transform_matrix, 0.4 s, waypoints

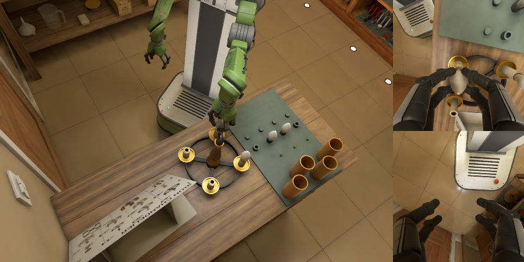R 172 -185 702, 0 0 -100, -8 100 0, 70, tips 18 -43 147, 18 43 147, -18 43 147, -18 -43 147. L 519 317 992, 1 -1 -100, 35 94 0, 9, tips 19 12 146, 18 -13 146, -18 -14 146, -18 14 146. Base. Camera 1132 437 2029, -45 -16 -88, -46 88 8
right matrix: -0.997 -0.082 0.002 0.172 -0.082 0.997 -0.004 -0.185 -0.002 -0.004 -1.000 0.702; gripper: 0.070; thumb: 0.018 -0.043 0.147; index: 0.018 0.043 0.147; middle: -0.018 0.043 0.147; ring: -0.018 -0.043 0.147
left matrix: -0.936 0.351 0.008 0.519 0.351 0.937 -0.007 0.317 -0.010 -0.003 -1.000 0.992; gripper: 0.009; thumb: 0.019 0.012 0.146; index: 0.018 -0.013 0.146; middle: -0.018 -0.014 0.146; ring: -0.018 0.014 0.146
base: 0.000 0.000 0.000

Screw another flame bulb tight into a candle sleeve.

right matrix: -0.997 -0.082 0.003 0.172 -0.082 0.997 -0.004 -0.185 -0.002 -0.004 -1.000 0.702
left matrix: -0.936 0.351 0.008 0.519 0.351 0.936 -0.006 0.316 -0.010 -0.003 -1.000 0.985; gripper: 0.000; thumb: 0.018 0.006 0.144; index: 0.018 -0.004 0.143; middle: -0.018 -0.004 0.143; ring: -0.018 0.006 0.143
